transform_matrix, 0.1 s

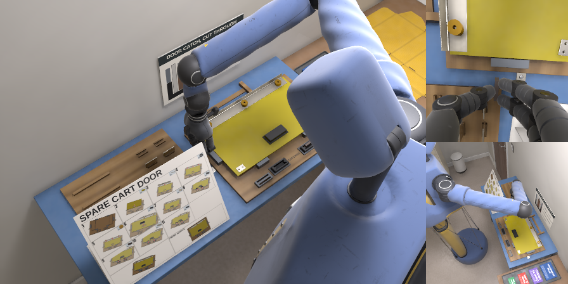R 621 -297 69, 1 -1 -100, -97 24 -1, 3, tips 0 -14 176, 15 11 178, -15 11 178. Base. Camera 17 407 1402, 35 -46 -81, -79 -62 1
matrix: -0.242 -0.970 0.005 0.621 -0.970 0.242 -0.006 -0.297 0.005 -0.007 -1.000 0.069; gripper: 0.003; thumb: 0.000 -0.014 0.176; index: 0.015 0.011 0.178; middle: -0.015 0.011 0.178
base: 0.000 0.000 0.000

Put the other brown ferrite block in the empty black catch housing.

matrix: -0.242 -0.970 -0.004 0.570 -0.970 0.242 -0.005 -0.327 0.006 0.002 -1.000 0.069; gripper: 0.000; thumb: 0.000 -0.006 0.173; index: 0.015 0.007 0.176; middle: -0.015 0.006 0.176
